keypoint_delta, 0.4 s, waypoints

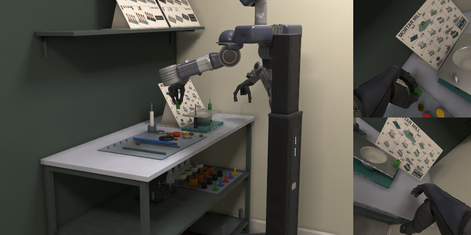R 407 493 2930, 0 100 0, -79 0 61, 84, tips 15 -3 124, 23 96 125, 7 96 125, -10 40 66, -22 39 60. L 4 457 2677, 0 100 0, 62 0 -78, 12, tips 15 -31 124, 24 -56 125, 6 -60 126, -10 -43 55, -22 -42 51. Base. Camera 644, 0 20 98, 100 1 0

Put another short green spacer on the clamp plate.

R501500501503501497496501502t500499500i500501500m500500500r500500500l500500500 L602467567490500507509500491t500487496i499503499m499509496r500500500l501501501 B500500500
